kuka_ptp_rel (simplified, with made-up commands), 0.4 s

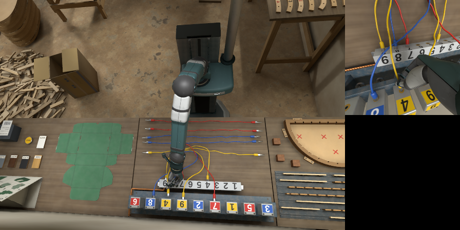R joints 12 42 101 2 -136, 687 -164 150, 72 -57 -39, 0 57 -82, 0, tips 16 38 125, 16 53 126, 7 44 71. Torso joints 700. Base. Camera 755 30 1388, -37 -14 -92, -5 99 -14

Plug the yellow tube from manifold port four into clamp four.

PTP_REL {A1 -0.25, A2 2.20, A3 -4.89, A4 2.82, A5 0.20}
SET_middle({middle_x 0.0, middle_y 0.1, middle_z -3.7})
SET_base({forward -0.3, left 0.0, turn_left -0.02})
